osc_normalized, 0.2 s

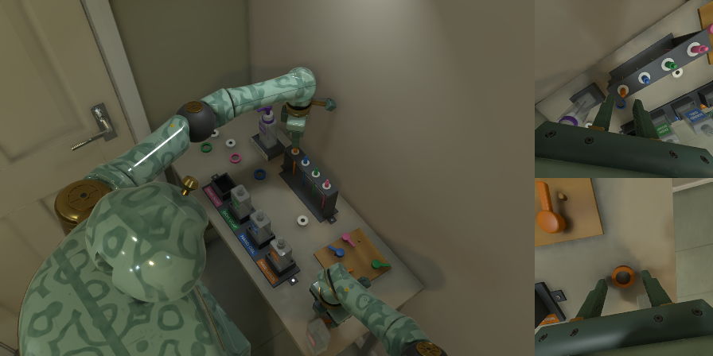R 387 -100 847, 1 0 -100, -11 -99 0, 57. L 626 291 1013, 0 0 -100, -78 -63 0, 31. Base. Camera 20 -302 2025, 37 44 -82, 76 -65 -1

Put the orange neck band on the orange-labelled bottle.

[-0.001, 0.000, -0.070, 0.000, 0.000, 0.000, -0.03, 0.000, 0.000, 0.000, 0.000, 0.000, 0.000, 0.44, 0.000, 0.000, 0.000]
